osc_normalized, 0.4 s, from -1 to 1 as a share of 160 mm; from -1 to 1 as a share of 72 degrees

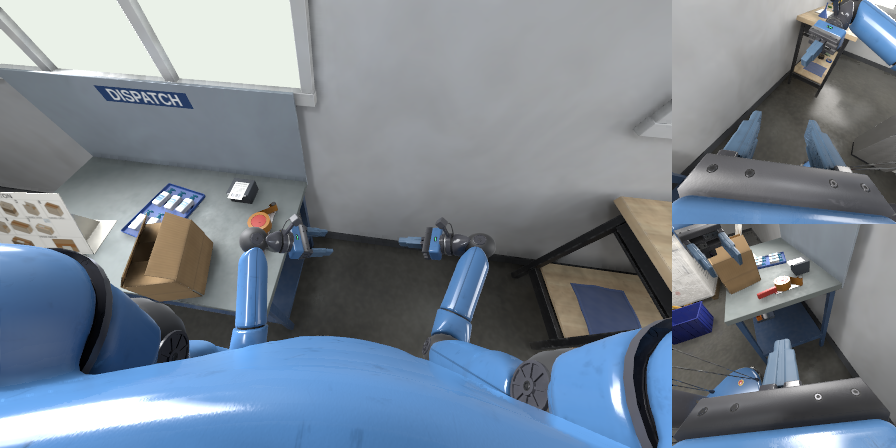R 483 -186 288, 22 85 -48, 97 -25 0, 0. L 432 78 328, 32 -81 -49, -93 -37 0, 62. Base. Camera 99 6 975, 53 6 -84, 11 -99 0

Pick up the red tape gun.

[0.000, 0.000, 0.000, 0.000, 0.000, 0.000, 1.00, 0.000, 0.000, 0.000, 0.000, 0.000, 0.000, -0.31, 0.372, -0.080, 0.019]
